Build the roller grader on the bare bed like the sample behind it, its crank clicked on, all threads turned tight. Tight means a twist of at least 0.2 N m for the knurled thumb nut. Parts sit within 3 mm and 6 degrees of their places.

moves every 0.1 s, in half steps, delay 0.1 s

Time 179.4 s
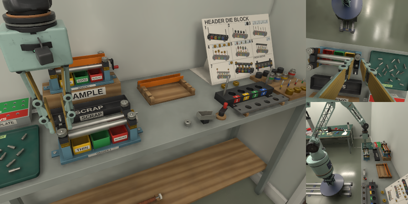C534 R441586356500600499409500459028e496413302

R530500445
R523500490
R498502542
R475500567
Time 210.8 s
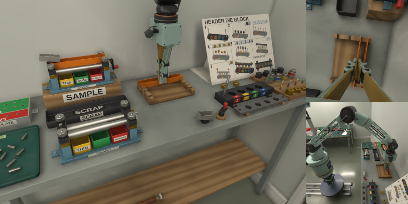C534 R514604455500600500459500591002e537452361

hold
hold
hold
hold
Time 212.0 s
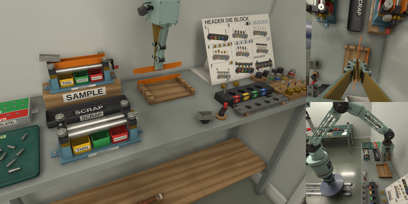C534 R506582441500600502459498591002e535432346

R439494393
R438494391
R437494389
R437494392
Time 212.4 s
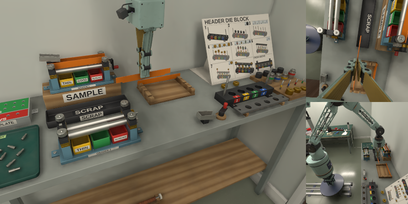C534 R493580418500600502459498591002e527420332

R437494392
R438494391
R437494392
R439496393
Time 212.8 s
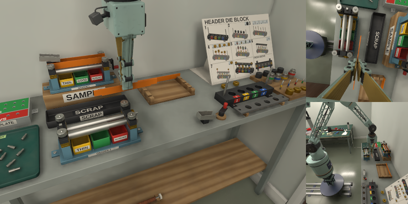C534 R480579394500600502459498591002e520411318

R443496401
R450498412
R459508432
R471522452
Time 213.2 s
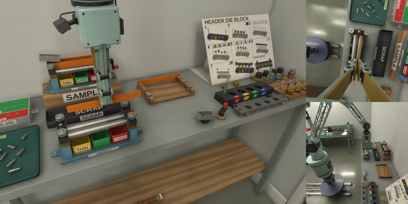C534 R468578372501600502459498591002e513406306

R484530475
R495526491
R500516500
hold
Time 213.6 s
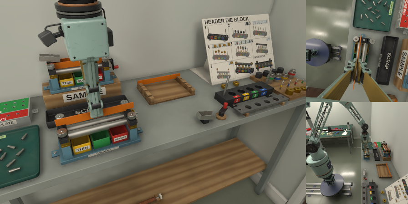C534 R464583365500600500459500591002e509407305

hold
R498510499
R498522499
R498522499
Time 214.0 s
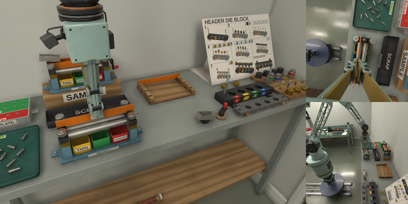C534 R464584365500600500459500591002e509408306

R500516500
R500512500
R500512500
R500506500
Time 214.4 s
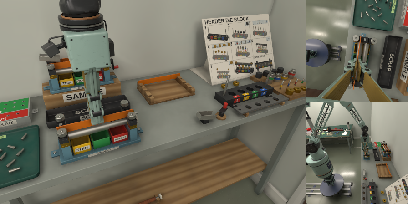C534 R464589365500600500459500591002e507410308

hold
R500500500
hold
R500500500500500500510
R500500500500500500509
hold
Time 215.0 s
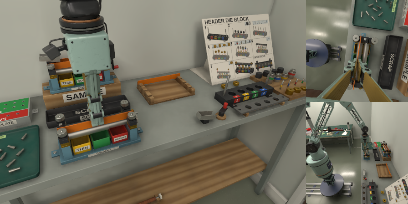C534 R464590365500600500459500591002e507411309

hold
hold
hold
R500474503
R504450508
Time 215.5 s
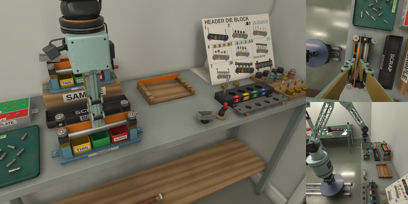C534 R464589365500600500459500591015e507411309

R516448525
R526470551
R538492578
R550506595
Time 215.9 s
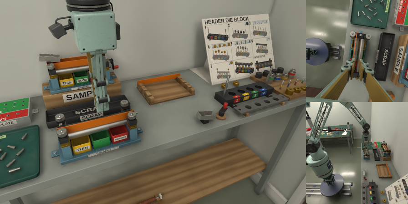C534 R468580373500600500459500591015e512407307

R554514606
R556516607
R556514607
R556516607
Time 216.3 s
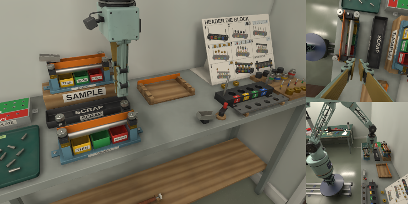C534 R479582396499600498459501591015e518414321

R556516607
R556516607
R556516607
R556514607
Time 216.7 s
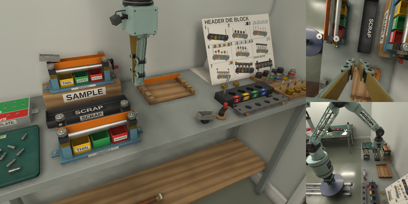C534 R491585420499600498459502591015e525424335

R554516609
R552516605
R551516601
R547514593
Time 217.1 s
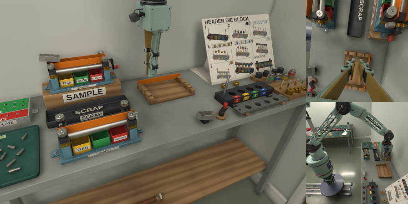C534 R502588443499600498459502591015e531437349

R539512577
R531510560
R521506542
R513506528504502498500
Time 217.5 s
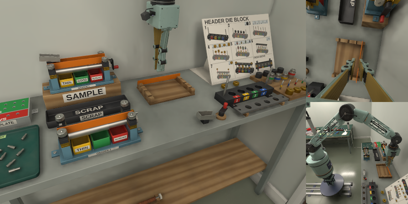C534 R510590458499600498459501591015e536448359

R506502515
hold
hold
hold
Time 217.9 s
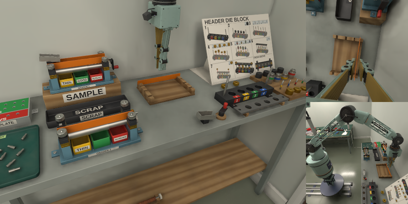C534 R512590461500600499459501591015e537451361

R497524500
R496546499
R496556502
R499546502
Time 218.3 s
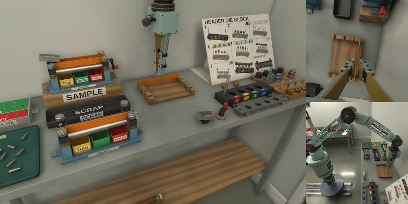C534 R511597461500600499459501591015e536453362

R499534502
R500526500
R501514498
hold
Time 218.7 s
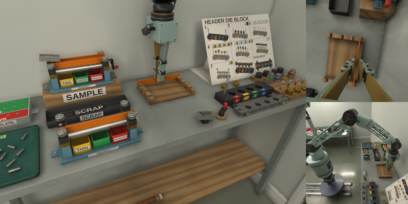C534 R511604461500600499459501591015e535457364

R500498500
hold
R500500500500500500485
hold
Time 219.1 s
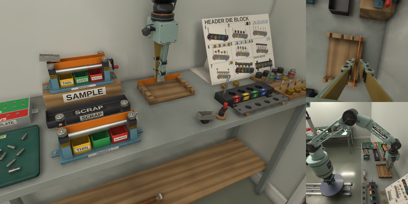C534 R511604461500600500459500591015e535457364

hold
hold
hold
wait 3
R498468499
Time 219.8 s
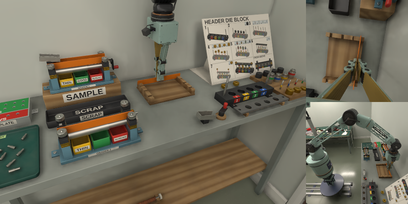C534 R511604461500600500459500591002e535457364

R497434498
R491408483
R480408464
R462426435
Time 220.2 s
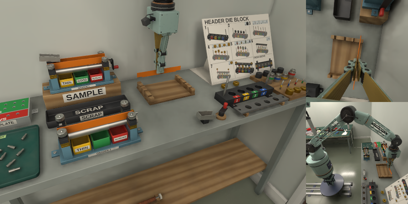C534 R510592460500600501459499591002e536450360

R448452414
R438478401
R438488395
R437494392
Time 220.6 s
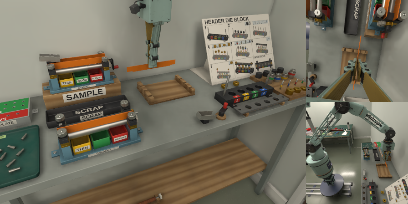C534 R500581442500600502460498591002e531433346

R438494391
R437494392
R437494392
R437496392
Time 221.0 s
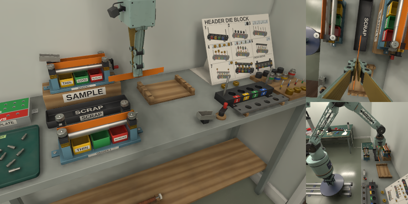C534 R487579419500600502460498591002e524422332

R437494392
R436494394
R438494395
R443494401
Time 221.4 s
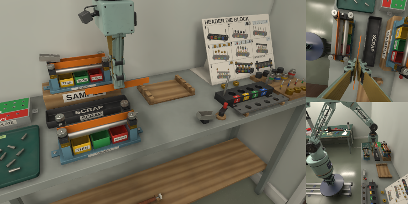C534 R473578395501600502460499591002e516414319

R450498415
R459510432
R471524452
R484530475
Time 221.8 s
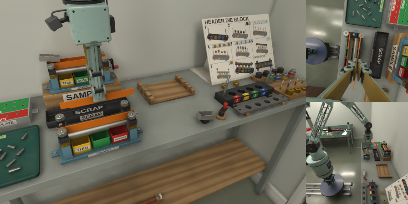C534 R462578376501600501459499591002e510409308

R493526492
R499514502
hold
R500500500
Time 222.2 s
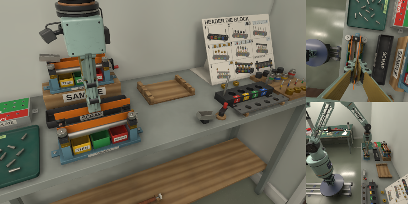C534 R460584373500600500459501591002e508411310

hold
hold
hold
R500510500502498501500
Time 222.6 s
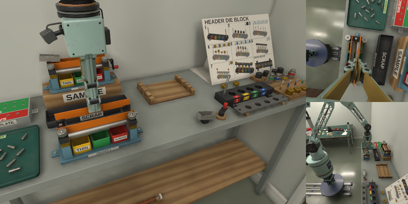C534 R460584373500600500459500591002e508411310

R498520499
R498522499
R500516500
R500514500
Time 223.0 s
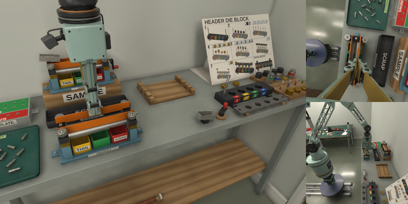C534 R460587373500600500459500591002e507413311

R501512498
hold
hold
R500500500
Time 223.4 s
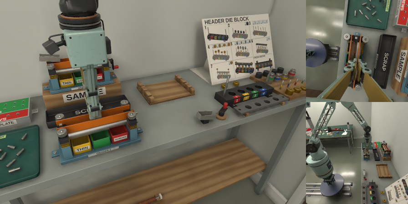C534 R460589372500600500459499591002e506414312

hold
R500500500498500499510
R500500500500500500507
hold
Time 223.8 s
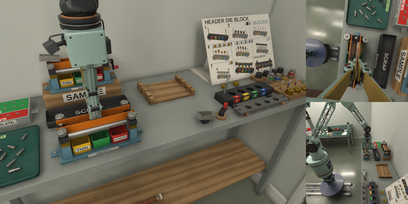C534 R460590372500600500459500591005e506414312

hold
R500498500
R500482500
R500466500
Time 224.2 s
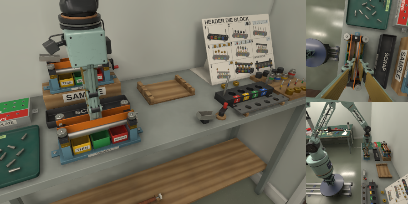C534 R460589373500600500459500591013e506414312

R500466500
R500476500
R500488500
hold
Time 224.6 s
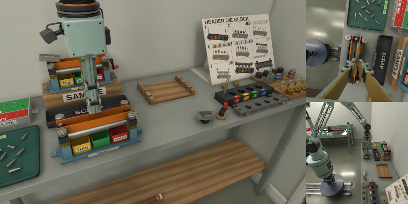C534 R460583372499600500459499591013e508411309

hold
hold
hold
R503478502500500500527
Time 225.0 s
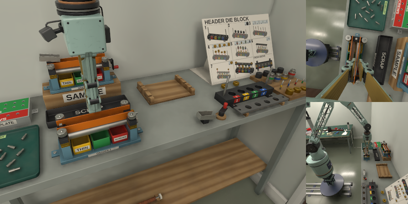C534 R460582372500600500459500591013e508410309

R512460504
R535466507
R559490516498502499500
R587506522498504499500
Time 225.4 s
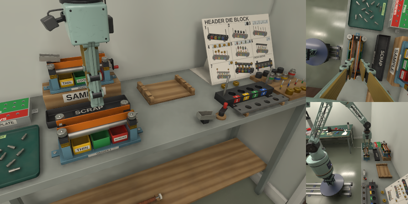C534 R464577373500600501459499591030e512407307

R605514524
R613518528500502500500
R612520529501504498500
R613520528
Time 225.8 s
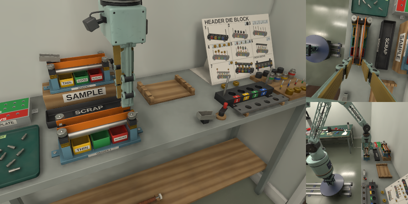C534 R485579379499600500461500592040e524405311

R613518528501504496500
R615518529501504496500
R613520528500504497500
R613520528
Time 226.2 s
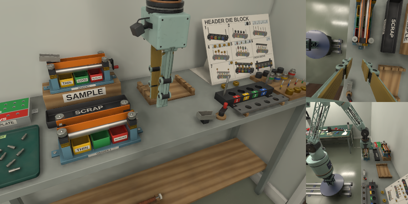C534 R510583386498600500463500593040e537406318

R612518529501504496500
R604518526
R594516523501502496500
R578514521501502496500
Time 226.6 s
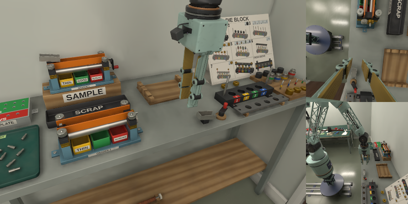C534 R534587392498600499465500594040e550408324

R562510515
R543508511501502496500
R527504508
R512502504
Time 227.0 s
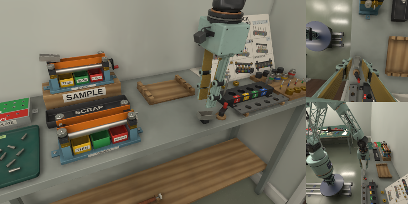C534 R548590395498600499467500594040e558409328

R504500501502500497500
hold
hold
R499520502
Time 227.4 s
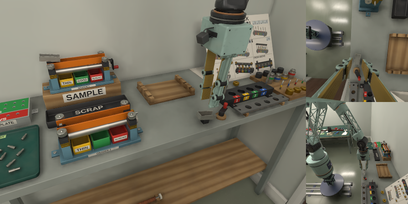C534 R550590396500600500467500594040e558409328

R499540502
R499548502
R500542500
R500536500
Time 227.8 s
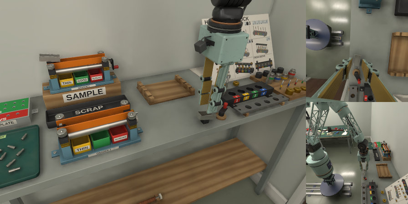C534 R550597396500600500467500594040e557413332

R500532500
R498526499
R500520500
R500510500
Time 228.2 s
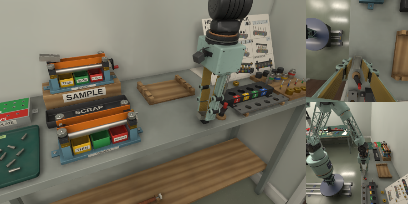C534 R549604396500600500467500594040e557418337

hold
R500500500
hold
R500500500500500500478
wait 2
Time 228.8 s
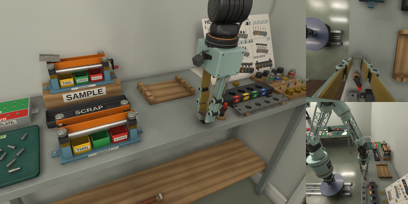C534 R550605396500600500467500594040e557418338

hold
hold
hold
hold
